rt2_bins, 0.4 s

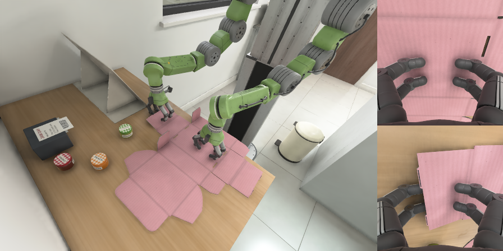R 530 -255 3, 1 17 -99, 1 99 17, 45, tips 19 -31 130, 18 31 131, -18 31 131, -18 -31 130. L 534 34 0, 1 -1 -100, 1 100 -1, 45, tips 18 30 130, 18 -31 130, -18 -30 130, -18 31 130. Base. Camera 981 202 619, -59 -37 -72, -63 77 11

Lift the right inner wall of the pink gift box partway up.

0 128 132 140 131 128 128 161 127 128 128 128 128 128 128 128 128 128 128 128 128 128 128 128 128 128 154 129 128 128 128 128 128 128 128 128 128 129 128 128 128 128
